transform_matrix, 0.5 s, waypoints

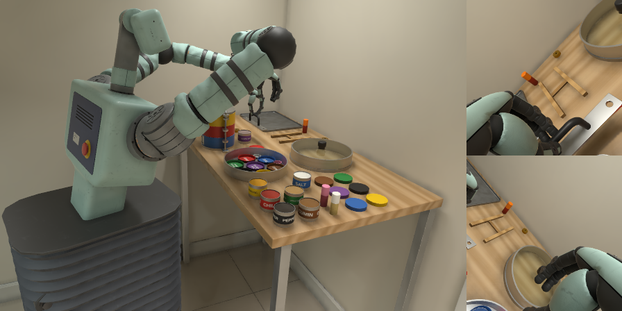R 547 -97 232, 0 0 -100, 98 -21 0, 30, tips 13 18 105, 20 61 106, 6 60 105. L 673 102 114, -8 1 -100, -97 24 8, 4, tips 13 -30 104, 20 -47 105, 6 -47 106. Base. Camera -264 -929 503, 58 72 -38, 79 -62 3
right matrix: 0.209 0.978 0.004 0.547 0.978 -0.209 -0.002 -0.097 -0.002 0.004 -1.000 0.232; gripper: 0.030; thumb: 0.013 0.018 0.105; index: 0.020 0.061 0.106; middle: 0.006 0.060 0.105
left matrix: -0.236 -0.969 -0.079 0.673 -0.972 0.235 0.015 0.102 0.004 0.080 -0.997 0.114; gripper: 0.004; thumb: 0.013 -0.030 0.104; index: 0.020 -0.047 0.105; middle: 0.006 -0.047 0.106
base: 0.000 0.000 0.000

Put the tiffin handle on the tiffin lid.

left matrix: -0.251 -0.964 -0.088 0.574 -0.968 0.250 0.023 0.126 0.000 0.091 -0.996 0.230; gripper: 0.000; thumb: 0.014 -0.039 0.101; index: 0.019 -0.042 0.103; middle: 0.005 -0.042 0.103
